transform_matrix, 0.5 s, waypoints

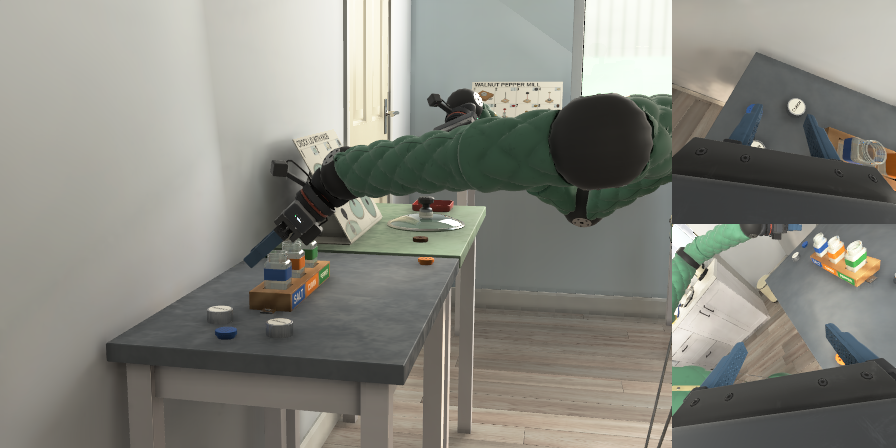R 650 -46 1006, -9 87 -49, 91 -13 -39, 110. L 808 566 887, 70 24 -67, 32 -95 0, 58. Camera 111 1832 1188, 39 -90 -17, -92 -40 -1
right matrix: 0.399 0.913 -0.088 0.650 0.479 -0.126 0.869 -0.046 0.782 -0.389 -0.487 1.006; gripper: 0.110
left matrix: 0.632 0.325 0.703 0.808 0.217 -0.946 0.242 0.566 0.744 -0.001 -0.668 0.887; gripper: 0.058

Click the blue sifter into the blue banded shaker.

left matrix: 0.605 0.366 0.707 0.814 0.233 -0.931 0.282 0.627 0.761 -0.006 -0.649 0.843
